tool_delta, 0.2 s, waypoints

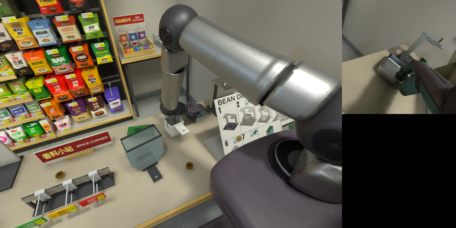R 88 574 665, 23 96 18, 75 -29 60, 0, tips 16 40 124, 24 54 125, 8 52 125, -10 40 63, -21 39 57. Base. Camera 1419, -4 63 77, 100 6 0

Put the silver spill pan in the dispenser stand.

R500500499500500500500t502520491i498491496m498490495r500500498l501500497 B500500500
